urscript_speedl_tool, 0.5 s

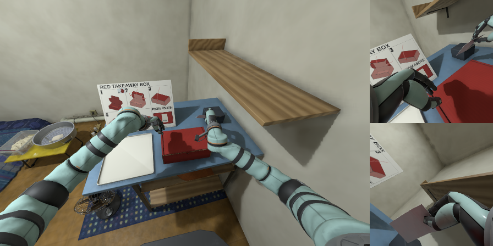R 124 409 512, -1 57 82, 1 -82 57, 0, tips 12 34 104, 16 42 105, 4 43 104. L -103 439 419, 43 90 1, 2 0 -100, 15, tips 13 -25 104, 18 -53 105, 4 -53 105. Base. Head -11 36. Camera 1387, 1 68 74, 100 -2 0

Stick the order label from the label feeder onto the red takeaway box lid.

speedl(in_tool([0.132, -0.072, -0.104, 0.00, 0.00, 0.10]), a=5) # right
rq_move(255) # right
set_thumb([0.000, 0.000, 0.000]) # right
set_index([0.000, 0.000, 0.000]) # right
set_middle([0.000, 0.000, 0.000]) # right
speedl(in_tool([-0.001, 0.000, 0.000, 0.00, 0.00, 0.00]), a=5) # left
rq_move(207) # left
set_thumb([0.000, 0.000, 0.000]) # left
set_index([0.000, 0.000, 0.000]) # left
set_middle([0.000, 0.000, 0.000]) # left
set_base([0.000, 0.000, 0.000])
set_head([0.00, 0.00])
